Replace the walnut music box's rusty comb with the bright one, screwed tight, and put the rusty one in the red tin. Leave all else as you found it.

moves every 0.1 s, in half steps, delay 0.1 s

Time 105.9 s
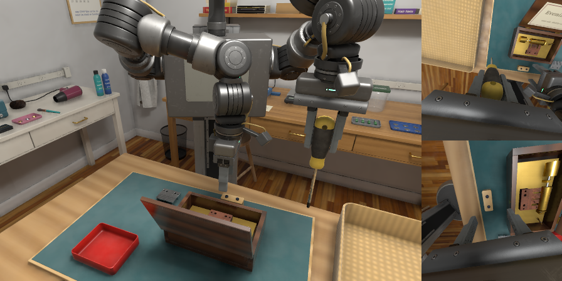C528 R507599386495600497481497402066e453509400 L548559358501600500411500546033e580483414

R488500454489414526500
R488502452489412526500
R488500452487410526500e541476527
R490498454487412526500e527484517
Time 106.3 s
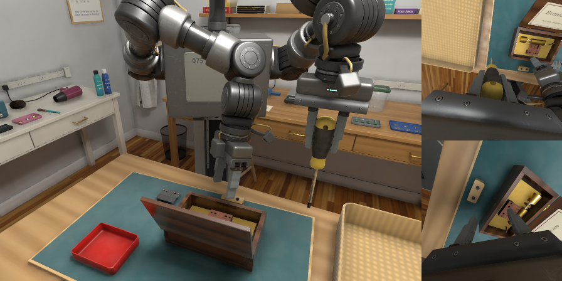C528 R505599377483597482543491410066e463503405 L548559358500600500411500546033e580483414

R493498458489416524500e510496506
R495500462489424522500e498504496
R495504468491438518500e490510490
R497508478494458512500e492512490
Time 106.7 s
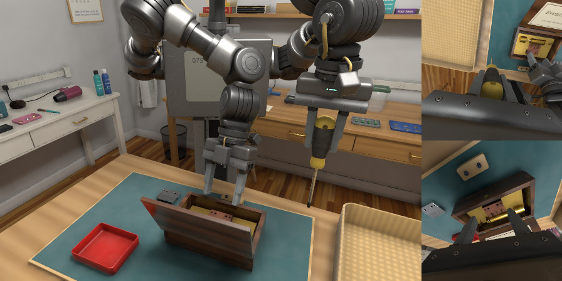C528 R503599368482591464586497450066e466501407 L548559358500600500411500546033e580483414

R498516490496480506500
R500516496498492502500
hold
R500502500
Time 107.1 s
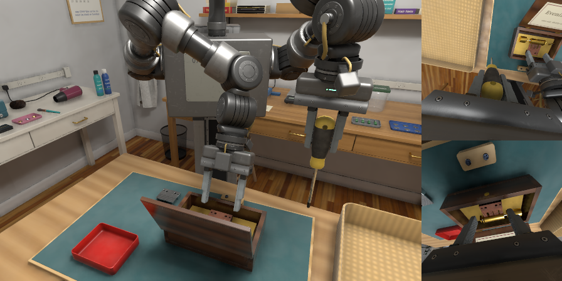C528 R503602366484590459593500463066e466504406 L548559358500600500411500546033e580483414

hold
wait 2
R500516502
R502532502500502500500
R502540502e505538484
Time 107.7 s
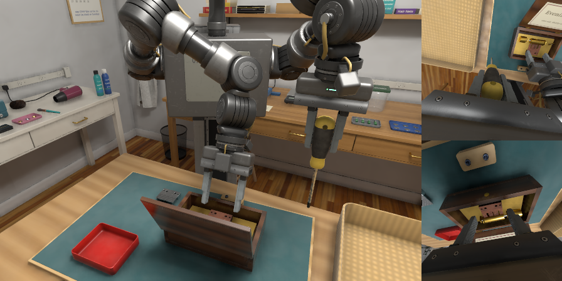C528 R503603366484590459593500463066e466505405 L548559358500600500411500546033e580483414

R500534500e499540482
R498520500e494528486
hold
hold
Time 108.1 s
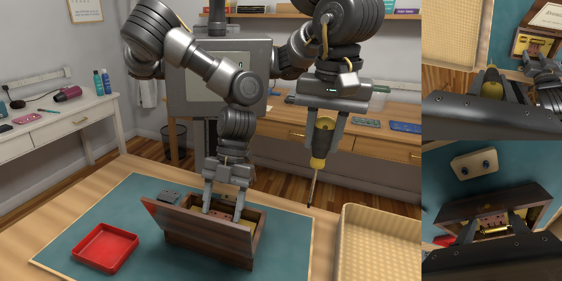C528 R503610366483590460592500462066e466512402 L548559358500600500411500546033e580483414

R500500502
hold
R500500500500500500480
hold
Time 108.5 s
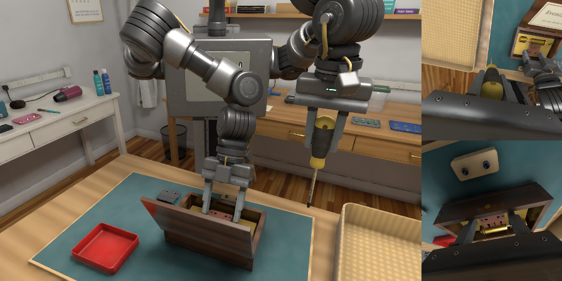C528 R503610366483590459593500462066e466512402 L548559358500600500411500546033e580483414

hold
hold
hold
hold
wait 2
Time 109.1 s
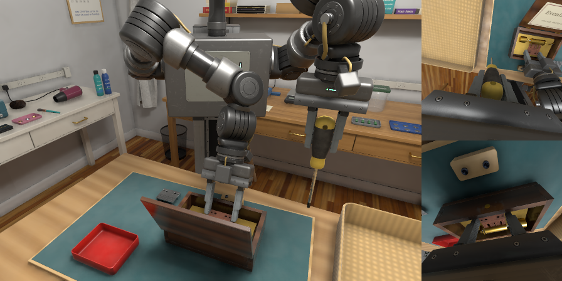C528 R503610366483590460592500462055e466512402 L548559358500600500411500546033e580483414

hold
hold
hold
R500500500500500500490
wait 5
R500498500
R500494500
R500490500
R498488502
R498490502
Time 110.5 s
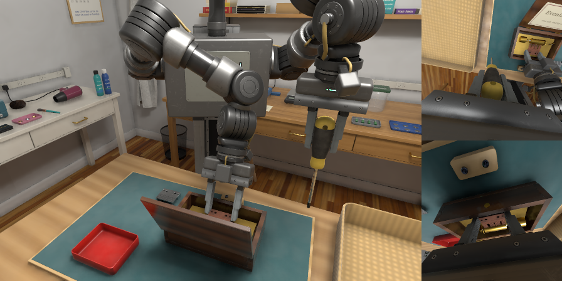C528 R503609366483590460593500462053e465511402 L548559358500600500411500546033e580483414

hold
hold
hold
R500478500
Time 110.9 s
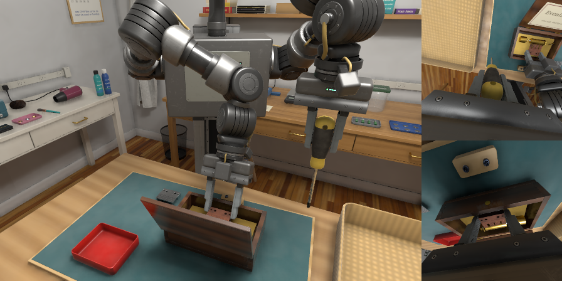C528 R503608366483590460592500462053e465511402 L548559358500600500411500546033e580483414

R494458502
R464456511
R431468522
R403482527500498500500
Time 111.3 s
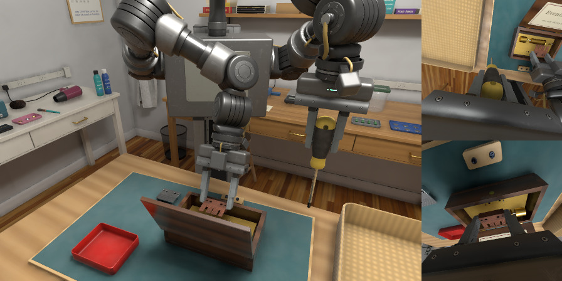C528 R500602367483590459593500462053e461506403 L549559358500600500411500546033e580483414

R387496532e404472497
R383504534
R385504532
R386508516
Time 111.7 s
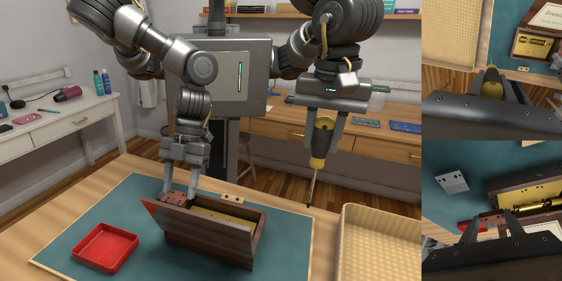C528 R478600373484590459593500463053e441500403 L548559358501600500411500546033e580483414

R388512492500498502500
R398520458e400522505
R417524429e418530503
R435524416
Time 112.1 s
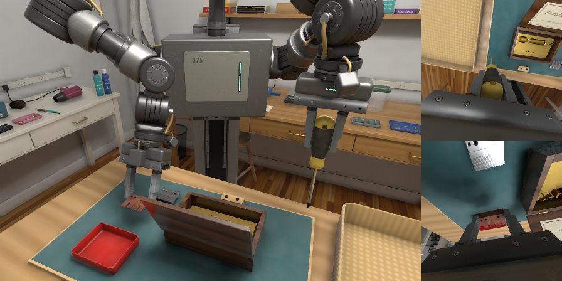C528 R453603370484590459593500464053e419502403 L548559358501600500411501546033e580483414

R449522418e446554492
R464516435e460548493
R476510457e478528497
R489504478
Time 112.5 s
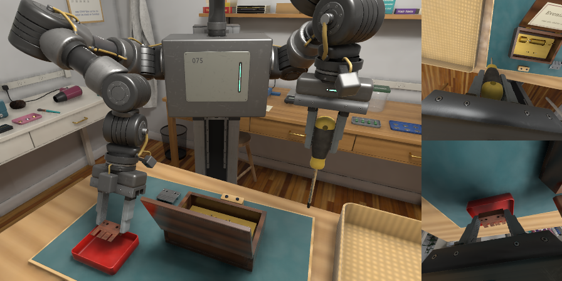C528 R443608355484590459593501464053e407512403 L548560358500600500411500546033e580483414

R498500494
hold
hold
hold
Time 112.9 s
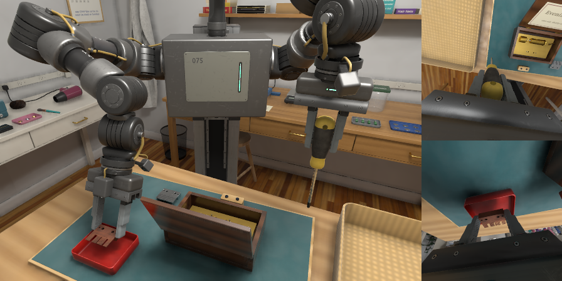C528 R442608353484590459593500464053e406513403 L548559358500600500411500546033e580483414

hold
R502510500
R502522500500502498500
R500528500
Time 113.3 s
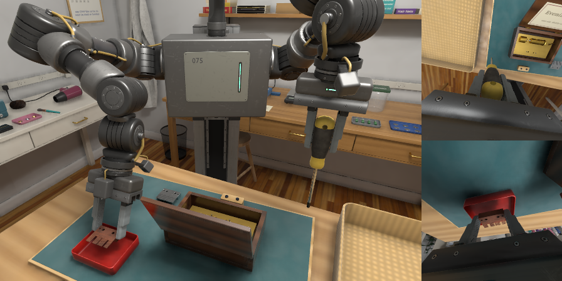C528 R442610353484590459593500464053e407514402 L548559358500600500411500546033e580483414

R500526500
R500524500
R500518500
R500510502
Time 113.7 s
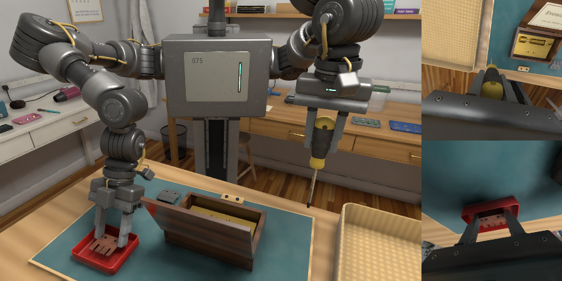C528 R442615353484590459593500463053e407518401 L548559358501600500411500546033e580483414

R500504502
hold
hold
R500500500500500500512
hold
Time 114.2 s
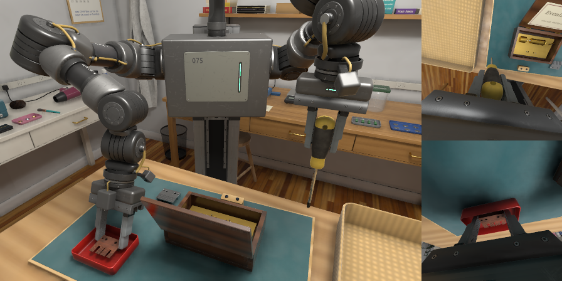C528 R442616353484590459593500463053e407519400 L548559358500600500411500546033e580483414

hold
hold
R500488502
R500466502
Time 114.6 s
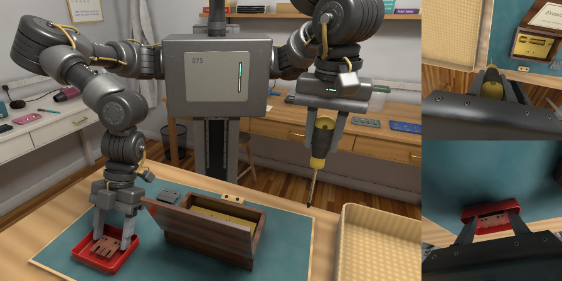C528 R442616353484590459593500463065e407519400 L548559358500600500411500546033e580483414

R511454518
R530458545e518458507
R547474574e538464501
R559490594e554472494
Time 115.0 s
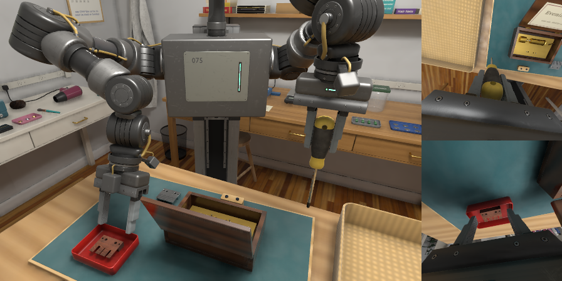C528 R446608359484590459593499463065e408513402 L548559358501600500411501546033e580483414

R564502602e572482489
R566506604e590480489
R564508602e614466498
R559506596e620466506
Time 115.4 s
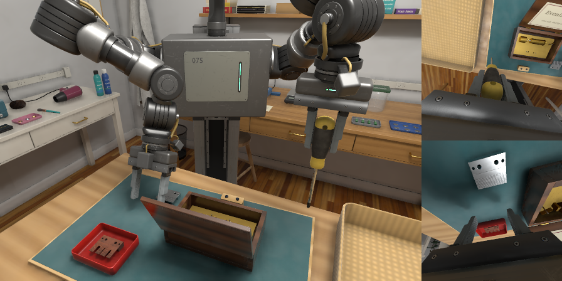C528 R459608380484590459593499463065e422508400 L548559358501600500411500546033e580483414

R551504582e604478508
R536504559e574492505
R521504535
hold
